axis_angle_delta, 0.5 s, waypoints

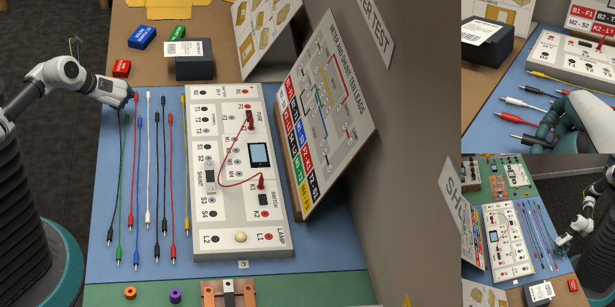R 332 -328 38, 37 24 -90, 58 -82 2, 0, tips 18 35 106, 19 56 107, 7 44 64, -10 42 57, -22 42 52. Base. Camera -599 -1324 1131, 60 40 -69, 58 -82 3

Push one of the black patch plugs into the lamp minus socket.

position: -3.6 -8.3 1.8; rotation: -0.49 0.70 -0.52 20.0; gripper: 0.0; thumb: 0.2 1.6 -0.9; index: 0.3 -1.5 -0.9; middle: 0.0 0.0 0.0; ring: -0.1 0.1 -0.1; little: 0.0 0.0 0.0
base: 0.0 0.0 0.0
